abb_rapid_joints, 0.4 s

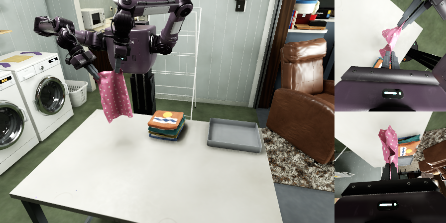R joints 121 42 -101 103 -51 34 88, 499 -8 1144, 8 63 -77, -99 12 0, 3. L joints 148 27 -126 93 -62 56 96, 491 93 1183, 0 -27 -96, -90 -43 12, 4. Torso joints 705. Base. Camera 1370 522 1513, -84 -19 -51, -21 98 -1
T_ROB_R: MoveAbsJ [121.1,41.7,-100.9,103.4,-50.6,33.8,87.9], vmax, fine, tool0;
T_ROB_R: g_MoveTo 2.7;
T_ROB_L: MoveAbsJ [147.6,26.7,-126.1,93.3,-62.4,56.4,96.4], vmax, fine, tool0;
T_ROB_L: g_MoveTo 3.6;
Set_torso [704.9];
Set_base [0.0,0.0,0.0];

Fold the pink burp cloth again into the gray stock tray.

T_ROB_R: MoveAbsJ [127.2,34.4,-102.6,98.5,-58.9,39.6,85.5], vmax, fine, tool0;
T_ROB_R: g_MoveTo 0.0;
T_ROB_L: MoveAbsJ [147.6,30.2,-125.1,94.8,-63.3,56.3,86.6], vmax, fine, tool0;
T_ROB_L: g_MoveTo 3.9;
Set_base [0.0,0.1,0.0];
